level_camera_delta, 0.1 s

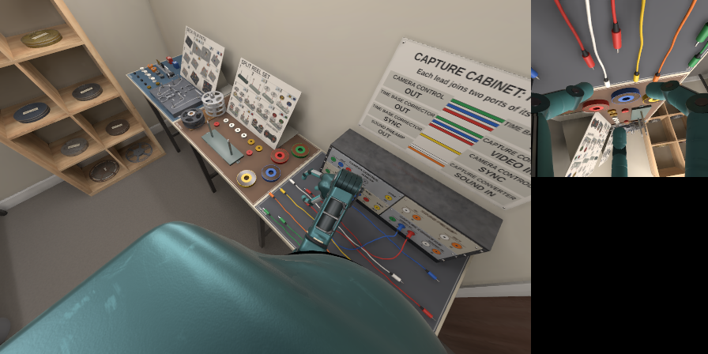R 173 656 377, -48 78 40, -88 -44 -20, 70, tips 0 -43 151, 38 22 151, -38 22 151. Base. Camera 1614, 0 84 55, 100 0 0

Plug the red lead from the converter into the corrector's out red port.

R491506499487470480500t500500500i500500500m500500500 B500500500
